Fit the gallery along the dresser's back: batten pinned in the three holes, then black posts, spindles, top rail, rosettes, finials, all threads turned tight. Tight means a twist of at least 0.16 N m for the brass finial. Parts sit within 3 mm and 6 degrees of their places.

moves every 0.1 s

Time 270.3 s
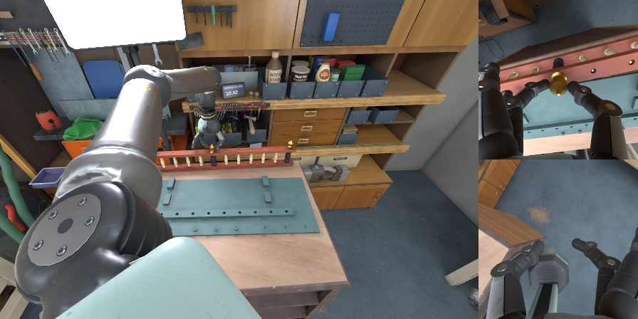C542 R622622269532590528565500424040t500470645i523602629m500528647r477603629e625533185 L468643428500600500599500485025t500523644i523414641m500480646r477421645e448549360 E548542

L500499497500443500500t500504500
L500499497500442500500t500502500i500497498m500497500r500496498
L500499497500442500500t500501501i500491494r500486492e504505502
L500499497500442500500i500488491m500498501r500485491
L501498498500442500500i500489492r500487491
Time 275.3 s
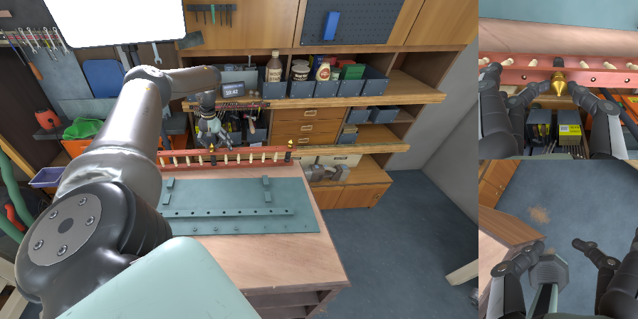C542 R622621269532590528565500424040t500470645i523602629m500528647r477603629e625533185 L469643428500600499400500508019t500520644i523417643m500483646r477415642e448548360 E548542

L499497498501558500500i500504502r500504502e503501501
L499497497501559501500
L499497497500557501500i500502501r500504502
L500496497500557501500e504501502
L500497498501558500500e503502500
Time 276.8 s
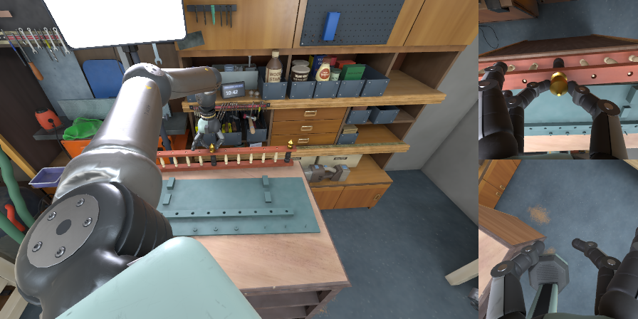C542 R622621269532590528565500424040t500470645i523602629m500528647r477603629e625533185 L468643428500600499598500480019t500520644i523422645m500483646r477421645e448547360 E548542

L500496498501534500500
L500497497500513500500
hold
Lt500478490i500502501m500533483r500502501
L499496498t500484494i500504501m500524490r500503501
Lt500488496i500503501m500518493
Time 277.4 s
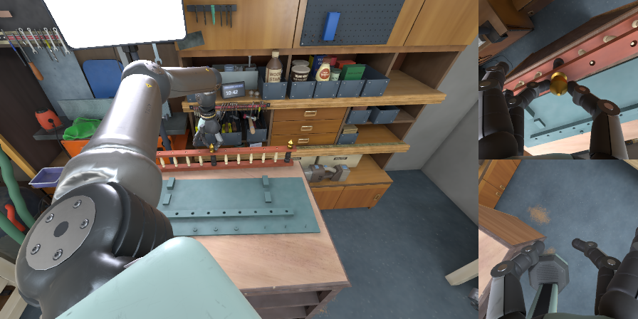C542 R622621269532590528565500424040t500470645i523602629m500528647r477603629e625533185 L468643428500600499587500452020t500521644i523425646m500483646r477423646e448546360 E548542

Lt500494498i500501500m500510497r500501500
L500497498500499500500t500499500i500497499m500501500r500498499
Lt500500499m500500499
L500498497500499500500t500500499m500500499
L499498497500486500500t500500499m500500499
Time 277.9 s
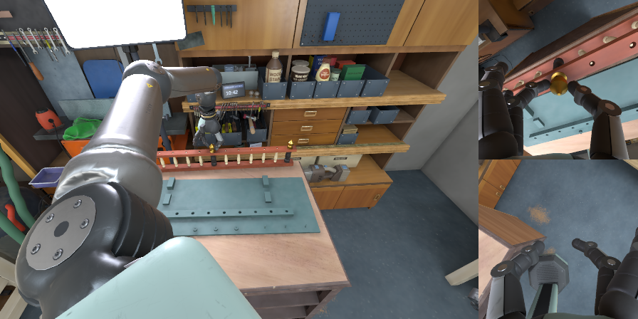C542 R622621269532590528565500424040t500470645i523602629m500528647r477603629e625533185 L469643428500600499589500455024t500523644i523423645m500481646r477422645e449546360 E548542

L499499498500463500500t500500499r500499500
L499499497500448500500t500503500m500497500
L500499497500443500500t500504500
L500499497500443499500
L500499497500442500500t500502500i500490495m500497500r500491495
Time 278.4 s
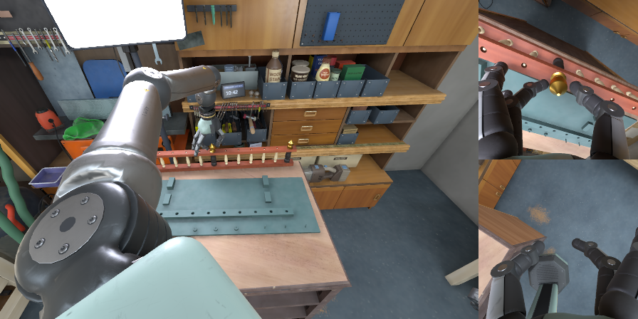C542 R622621269532590528565500424040t500470645i523602629m500528647r477603629e625533185 L468643428500600499587500550031t500526644i523422645m500478646r477421645e447550360 E548542

L500499497500442500500t500500501i500486492r500486492
L501499497500443500500i500483490m500498500r500486492
L500499498500443500500i500487491r500488492
L501499498500443500500i500489492m500499500r500491493
L501499498500442500500i500493494r500494495e505503502
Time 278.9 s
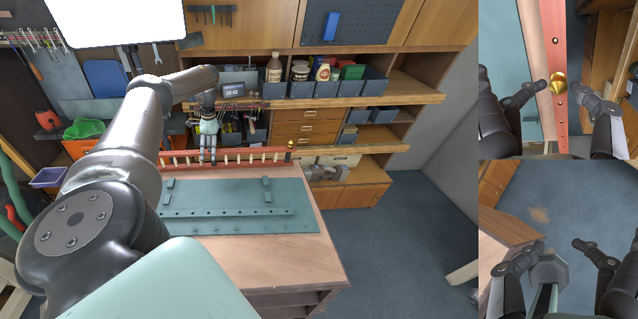C542 R622621269532590528565500424040t500470645i523602629m500528647r477603629e625533185 L469643428500600499497501600033t500526645i523401632m500476646r477402633e448553360 E548542

L500499497500442500500r500496496
L500498498500442500500r500496496e505499502
L499498498500441500500
L500498498500442500500e506500502
L499499497500443500500
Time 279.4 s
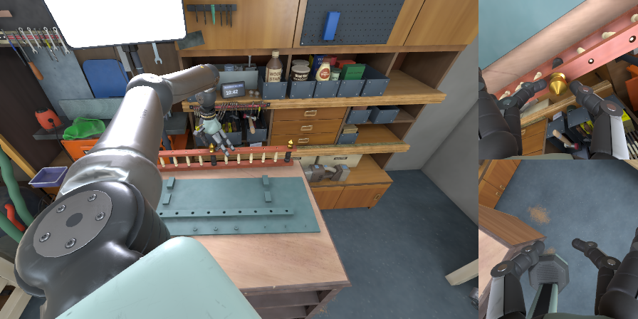C542 R622621269532590528565500424040t500470645i523602629m500528647r477603629e625533185 L469643428500600499415500553033t500526645i523398630m500475646r477402633e448553361 E548542

L500498498500442500500e506500501
L499499498500442500500
L500498498501443500500e503500500
L499499497500442500500
L500499498500442499500e504500502
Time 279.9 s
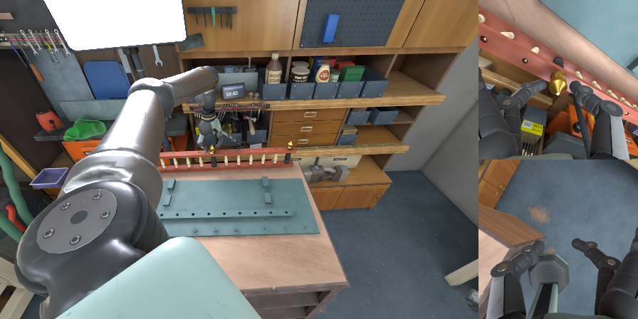C542 R622623269532590528565500424040t500470645i523602629m500528647r477603629e626534186 L469644428500600500420500441033t500526645i523398629m500475646r477402633e448555361 E548542

L500499498500442500500
L500497498500442500500e505501501
L500498497500442500500
L499499497500443500500e503499501
L499499497500442500500
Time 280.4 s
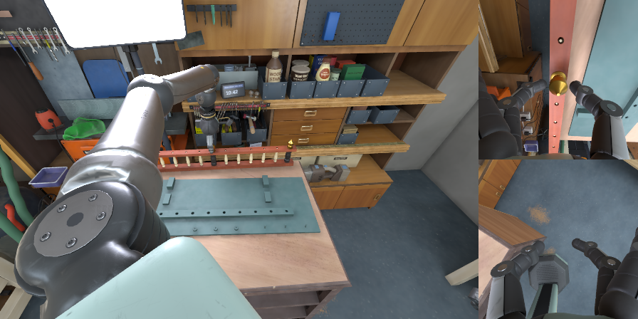C542 R622621269532590528565500424040t500470645i523602629m500528647r477603629e625532185 L468643428500600499515499401033t500526645i523398629m500475646r477402633e448553361 E548542

L500498498501442500500
L499499497500442500500
L499499497500455500500
L500499497500478500500
hold
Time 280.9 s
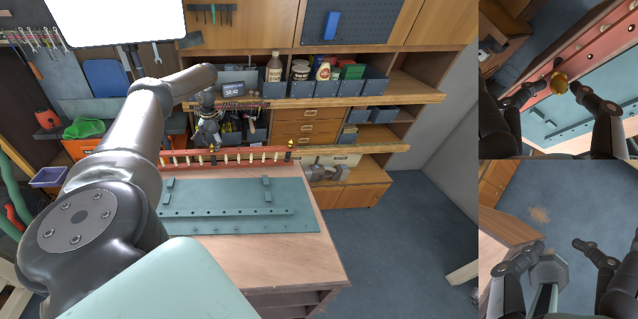C542 R622621269532590528565500424040t500470645i523602629m500528647r477603629e625533185 L468642428500600499578500437033t500526645i523398629m500475646r477402633e448555360 E548542

hold
hold
Lt500496500m500503500
L500498498501501500500t500495500m500504500
Lt500494500m500504500
L500498498500501500500t500495500m500504500
